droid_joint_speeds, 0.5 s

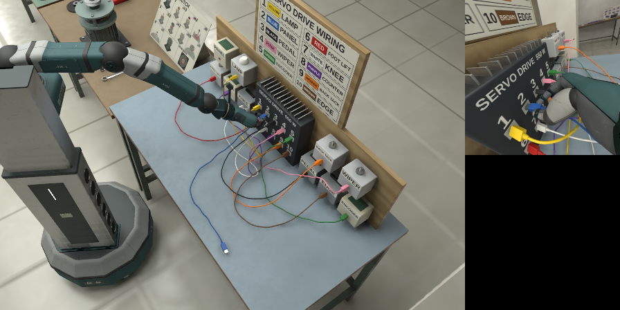R joints 96 79 53 -12 70, 15 -833 956, 50 -64 -58, -81 -58 -6, 3, tips 15 34 124, 17 59 126, 7 45 63. Torso joints 766. Base. Camera -1044 -634 2158, 59 -5 -80, -8 -100 0

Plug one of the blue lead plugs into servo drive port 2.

[-0.01, 0.02, -0.03, 0.02, 0.02, 1.00, 0.001, 0.010, -0.005, 0.003, -0.011, -0.007, 0.000, 0.000, 0.000, 0.000, 0.000, 0.000, 0.000]
